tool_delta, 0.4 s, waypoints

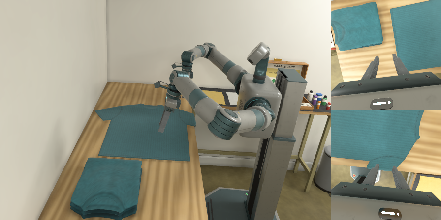R 177 806 1918, 0 100 0, 5 0 100, 50. L 30 730 1323, -24 97 1, 4 0 100, 50. Base. Camera 977, 3 44 90, 100 -6 0

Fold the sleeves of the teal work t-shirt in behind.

R462514576500500498500 L370587591500484498500
